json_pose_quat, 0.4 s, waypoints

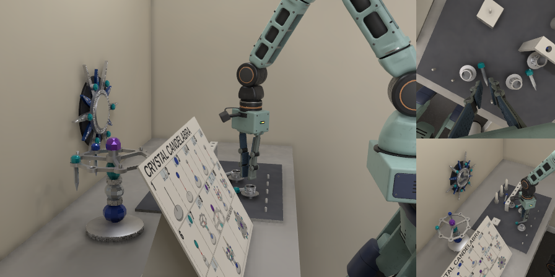R 423 -108 867, -1 0 -100, 74 -67 0, 20. Base. Camera 338 1184 1268, 15 -96 -23, -99 -16 2
{"arm": {"position": [0.423, -0.108, 0.867], "rotation": [0.000, -0.914, -0.407, 0.003], "gripper": 0.020}, "base": [0.000, 0.000, 0.000]}

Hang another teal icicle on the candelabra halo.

{"arm": {"position": [0.423, -0.108, 0.830]}}
